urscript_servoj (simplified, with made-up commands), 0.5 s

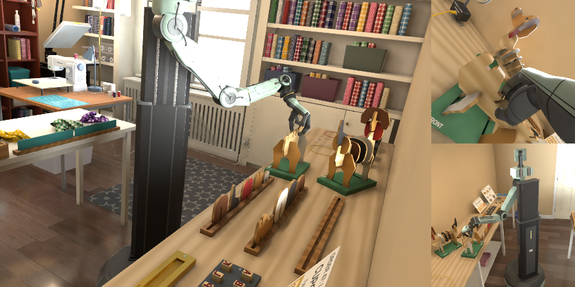R joints -112 41 67 -42 -97 41, -33 661 199, 28 -17 -95, 58 82 2, 20, tips 19 36 149, 30 75 150, 8 76 150, -13 49 77. Torso joints 765. Base. Camera 1537 -10 632, -94 16 -31, 13 99 11
servoj([-1.9475, 0.7230, 1.1656, -0.7266, -1.6873, 0.7169])
rq_move(211)
set_thumb([0.019, 0.036, 0.149])
set_index([0.030, 0.075, 0.150])
set_middle([0.008, 0.076, 0.150])
set_ring([-0.013, 0.049, 0.077])
set_torso([0.765])
set_base([0.000, 0.000, 0.0000])

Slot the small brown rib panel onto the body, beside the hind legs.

servoj([-1.8740, 0.6441, 1.4692, -0.7398, -1.8228, 0.5079])
rq_move(192)
set_thumb([0.019, 0.032, 0.149])
set_index([0.030, 0.080, 0.150])
set_middle([0.008, 0.080, 0.150])
set_ring([-0.013, 0.048, 0.079])
set_base([0.000, 0.000, -0.0005])
